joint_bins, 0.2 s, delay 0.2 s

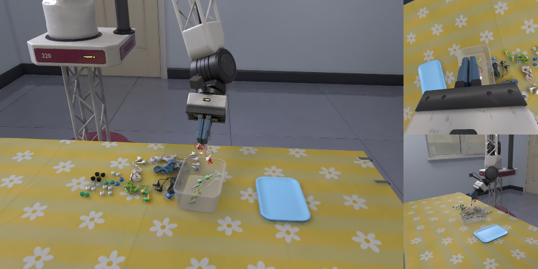R joints -50 16 60 79 81 -40 147, 638 540 172, 74 -11 -66, -14 -99 0, 1. Camera 1315 559 558, -87 -3 -49, -4 100 2

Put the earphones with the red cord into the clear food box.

128 128 128 128 128 128 128 0
